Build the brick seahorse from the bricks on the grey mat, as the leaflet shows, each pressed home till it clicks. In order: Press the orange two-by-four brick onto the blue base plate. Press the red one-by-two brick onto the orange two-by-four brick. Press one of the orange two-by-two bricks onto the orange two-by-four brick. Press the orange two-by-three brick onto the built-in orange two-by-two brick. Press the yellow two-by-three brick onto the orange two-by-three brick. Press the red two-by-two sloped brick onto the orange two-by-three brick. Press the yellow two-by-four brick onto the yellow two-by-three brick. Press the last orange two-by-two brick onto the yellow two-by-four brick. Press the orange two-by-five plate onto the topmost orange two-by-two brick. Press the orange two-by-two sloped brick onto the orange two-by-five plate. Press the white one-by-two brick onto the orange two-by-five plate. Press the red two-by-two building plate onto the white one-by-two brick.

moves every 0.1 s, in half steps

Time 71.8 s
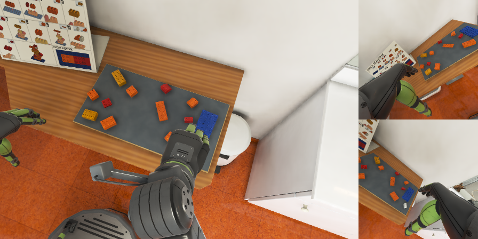C569 R499625277500600500531500595096t515488623i521606624m504606625r487607622l472604602e518622198 L404640290500600499469499405096t515512623i521394624m504394625r487393622l472396602e324606289

R497498499 L497498499
B502498500
B507491500
B513482500
B520473500
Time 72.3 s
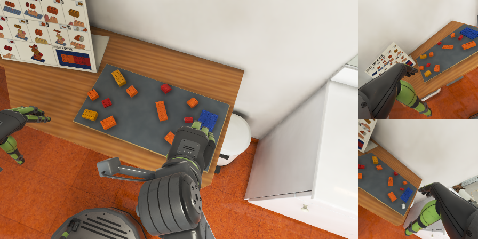C569 R504624279501600500531499595096t515488623i521606624m504606625r487607622l472604602e522622200 L408640292500600499469499405096t515512623i521394624m504394625r487393622l472396602e328606291

B526465499
B531458499
R504500500 B535453500
B538449500
B540447499
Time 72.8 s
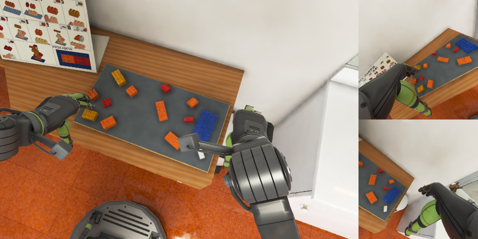C569 R534625289500600500531500595096t515488623i521606624m504606625r487607622l472604602e550622209 L439640302500600499469499405096t515512623i521394624m504394625r487393622l472396602e355606300

L501498497 B540447499
B539448500
B537451500
R492494495 B534454499
B530460499
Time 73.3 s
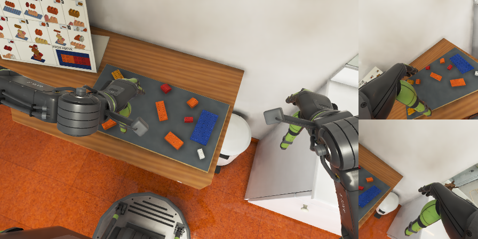C569 R566625299500600500531500595096t515488623i521606624m504606625r487607622l472604602e582622219 L471640313499600499469499405096t515512623i521394624m504394625r487393622l472396602e388605311

B525467500
B520474500
B513483500
B506492500
hold
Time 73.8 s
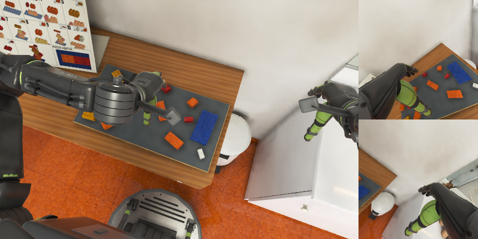C569 R578625303500600500531500595096t515488623i521606624m504606625r487607622l472604602e596622224 L483640317499600499469499405096t515512623i521394624m504394625r487393622l472396602e402605316

hold
hold
hold
hold
hold
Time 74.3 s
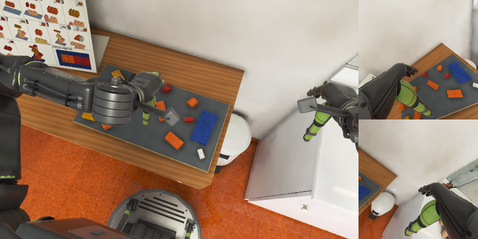C569 R578625303500600500531500595096t515488623i521606624m504606625r487607622l472604602e596622224 L482640317500600499469499405096t515512623i521394624m504394625r487393622l472396602e402605316

hold
hold
hold
Li499500500m500513500r500505501
Li496500500m500539491r500528499l501515506
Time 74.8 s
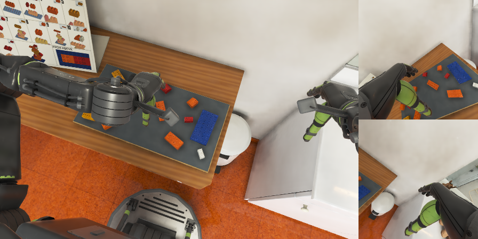C569 R577625303500600500531500595096t515488623i521606624m504606625r487607622l472604602e596622224 L482640316500600499469499405096t515512623i520394624m504403625r487397622l472396603e402605316

Li495500500m501555468r501559478l505546502
Li496500500m502544454r502557452l507562477
Lm502520462r503531449l505544453
Lr501506469l502515461
Ll500500480
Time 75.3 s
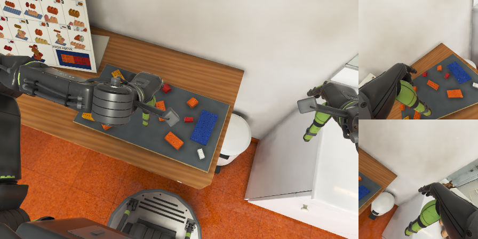C569 R577625303500600500531500595096t515488623i521606624m504606625r487607622l472604602e596622224 L482640316500600499469499405072t515512623i516395624m506456575r490460567l478461564e402605316

hold
L501504497500504500500t500491501i499514501l501500497
L506520491500512500500t500488501i499517501
L515542486500518500500t500486501i500514501
L521568481502524499500t500488500i500513500
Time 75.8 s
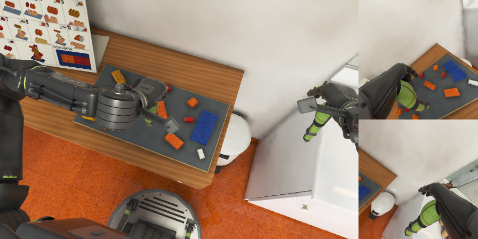C569 R577625303500600500531500595096t515488623i521606624m504606625r487607622l472604602e596622224 L485647315499600499460499409049t515498624i515413625m506456575r490460566l479461560e403608316

L525586479502526499500t500487500i500513500
L524594478502526499500t500488500i500510500
L525594477500524500500t500490500e504554500
L524592478499522498500i501507499m500500499r500500499e507552496
L521584481501520497500t500501500i500501500r501500500e504546495
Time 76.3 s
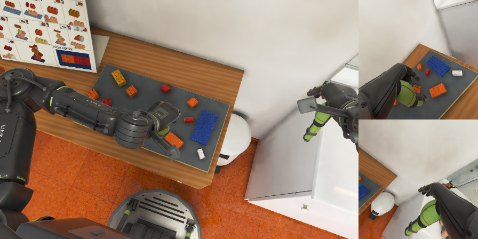C569 R577625303500600500531500595096t515488623i521606624m504606625r487607622l472604602e596622224 L492672309499600499440499420026t515483624i515427625m506456574r490460566l479461560e405623316

L516572485502516499500t500497500i500504500
L510554489502510499500t500498500i500497500
L506538494t500498500r499500500
L502522496
L501508497
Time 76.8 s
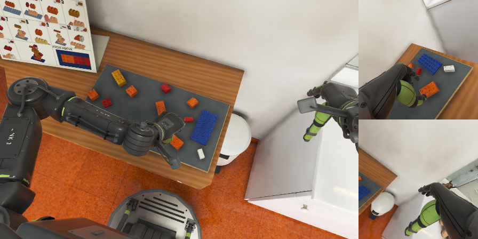C569 R577625303500600500531500595096t515488623i521606624m504606625r487607622l472604602e596622224 L495684307500600500435500424026t515482624i515425625m506456574r490460566l479461559e406631315

hold
hold
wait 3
L494496499
hold
hold
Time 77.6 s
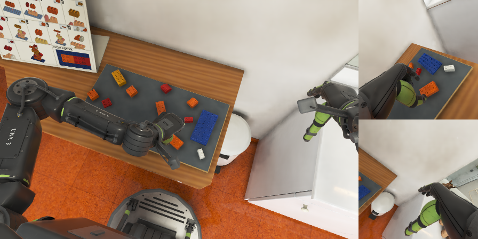C569 R577625303500600500531500595096t515488623i521606624m504606625r487607622l472604602e596622224 L494684307500600500435500424026t515482624i515425625m506456574r490460566l479461559e406631315

hold
L496512498
L496526498
L494534499
L494534499
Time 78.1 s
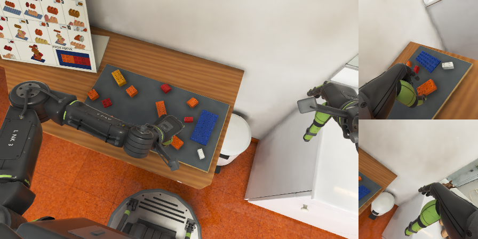C569 R577625303500600500531500595096t515488623i521606624m504606625r487607622l472604602e596622224 L494690307500600500435500424026t515482624i515425625m506456574r490460566l479461559e405634314

L496532498
L498528497
L499520498
L499510498e498500501
hold
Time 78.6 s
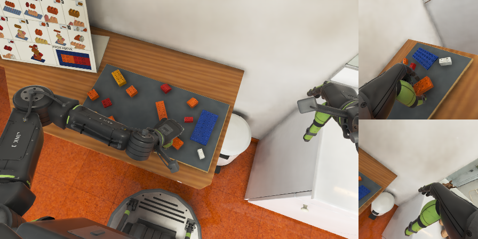C569 R577625303500600500531500595096t515488623i521606624m504606625r487607622l472604602e596622224 L494696307500600500435500424026t515482624i515425625m506456574r490460566l479461559e405638313

L497500499
L497500499
hold
Lt500495500i500504500
hold
L499500498t500495500
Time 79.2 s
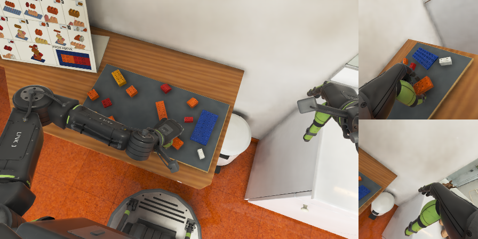C569 R577625303500600500531500595096t515488623i521606624m504606625r487607622l472604602e596622224 L494696307500600500435500424021t515478625i515427625m506456574r490460566l479461559e405638313

Lt500496500i500503500
Lt500496500i500503500
Lt500495500i500504500
Lt500495500i500501500
Lt500496499i500503500
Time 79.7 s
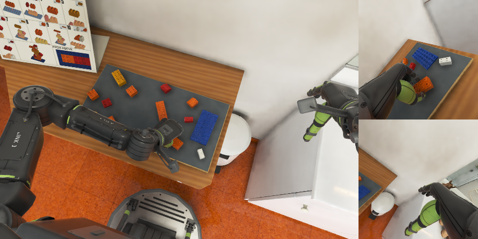C569 R577625303500600500531500595096t515488623i521606624m504606625r487607622l472604602e596622224 L494696307500600500435500424016t515474625i515430625m506456574r490460566l479461559e405638313

Lt501490497i501510498m500500498r500500498l500500498
L497492499t501485495i502516496m500500497r500500497l501500497
L497482499t501485495i502517495m500500497r500500497
L497470499t501484495i502517495m500500497r500500497l501499497
L497466499m500500497r500500497
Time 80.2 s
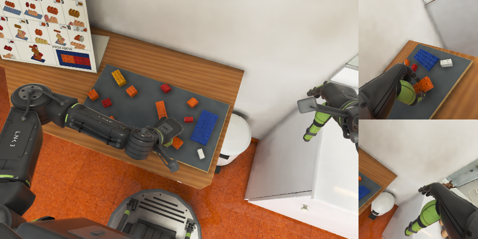C569 R577625303500600500531500595096t515488623i521606624m504606625r487607622l472604602e596622224 L494692307500600500435500424013t515472624i515431625m507456570r490460562l479460556e405636313

L497466499m500500497r500500497l500500498
L499470498m500500497r500499497l500500498
L499480498
Lm500500497r500499497l500499498
hold
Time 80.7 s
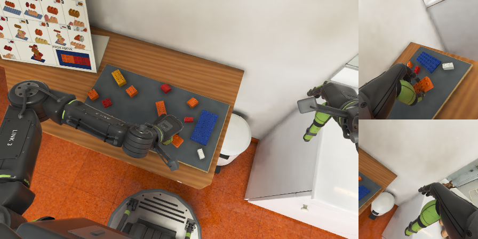C569 R577625303500600500531500595096t515488623i521606624m504606625r487607622l472604602e596622224 L494687307500600500435500424014t515472624i515431625m507456565r490459558l478460552e405633314

hold
L504490502500514500500m500499498r500499499l500499499
L513482506500530500500e487474506
L526480514500548500500e490466507
L536484519500562500500r500499499e497464507
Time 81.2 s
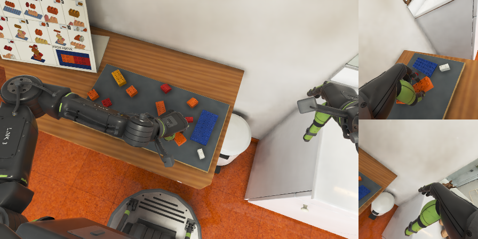C569 R577625303500600500531500595096t515488623i521606624m504606625r487607622l472604602e596622224 L498684309499600500417500444014t515472624i515431625m507455563r490458556l478458551e404629315

L546490523501570497500e512466507
L550494522501572497500
L548498523501568497500e534464509
L547498525501564497500
L545502526501560497500
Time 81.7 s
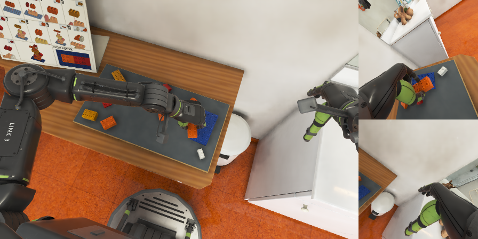C569 R577625303500600500531500595096t515488623i521606624m504606625r487607622l472604602e596622224 L511684315501600500400501502014t515472624i515431625m507455563r490457556l478458551e411620317

L547506525501560497500
L545512521501556497500
L539518516501544497500
L526524511501530497500
L512524504
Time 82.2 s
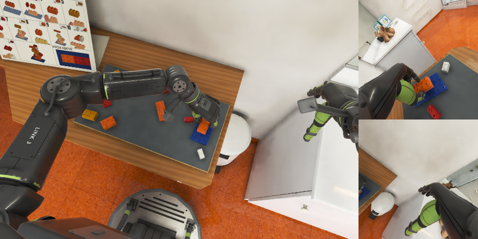C569 R578625303500600500531500595096t515488623i521606624m504606625r487607622l472604602e596622224 L522689320503600499409503541014t515472624i515431625m507455563r490457556l478458551e427629315

L500518500
L497510499
L497506499
L499502498500500500500
hold
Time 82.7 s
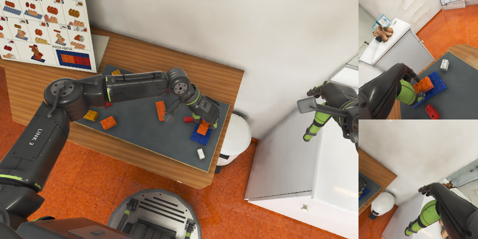C569 R577625303500600500531500595096t515488623i521606624m504606625r487607622l472604602e596622224 L522692320503600499409503541014t515472624i515431625m507455563r490457556l478458551e428631314

hold
hold
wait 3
L498500501
L499502503499500498500
L500506500
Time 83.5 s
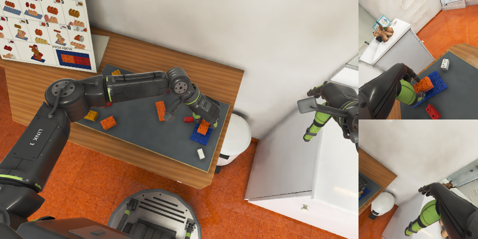C569 R577625303500600500531500595096t515488623i521606624m504606625r487607622l472604602e596622224 L522692321503600499409504541014t515472624i515431625m507455563r490457556l478458551e429632314

L499506498
L497506499
L498504501
hold
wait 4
L497504499t502481495i503520494
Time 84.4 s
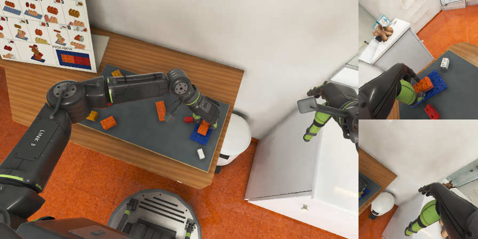C569 R577625303500600500531500595096t515488623i521606624m504606625r487607622l472604602e596622224 L522694321503600499409504541014t515472624i515431625m507455563r490457556l478458551e429633314

L497508499t502480495i503521494
L497512499t502480494
L496516500
L494516499
Lt501480494
